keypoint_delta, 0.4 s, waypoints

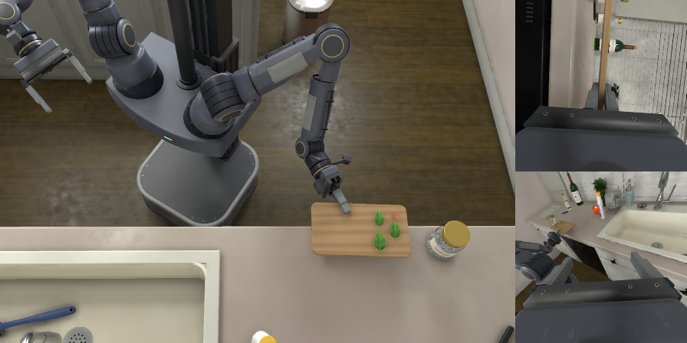R -432 978 666, 62 43 -66, -77 17 -62, 110. L 298 1239 465, 41 -1 -91, -1 -100 0, 10. Camera 1296, 4 90 43, 100 -4 0

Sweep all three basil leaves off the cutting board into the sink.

R500500500 L496500500496501500496492499
